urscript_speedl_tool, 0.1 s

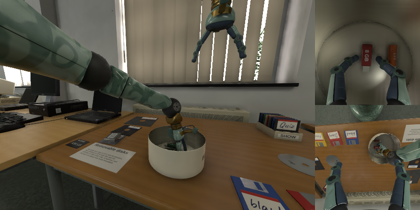R 136 -71 256, 0 100 0, -94 0 34, 83, tips 0 -49 96, 0 49 97. L 94 232 338, 26 96 -12, -43 0 -90, 28, tips 0 20 96, 0 -20 97. Camera 251, 0 16 99, 100 0 0

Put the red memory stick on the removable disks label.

speedl(in_tool([0.000, 0.000, 0.000, 0.00, 0.00, 0.00]), a=5) # right
rq_move(0) # right
set_thumb([0.000, 0.000, 0.000]) # right
set_index([0.000, 0.000, 0.000]) # right
speedl(in_tool([-0.004, -0.002, 0.012, 0.00, 0.00, 0.00]), a=5) # left
rq_move(193) # left
set_thumb([0.000, -0.021, 0.000]) # left
set_index([0.000, 0.018, 0.000]) # left
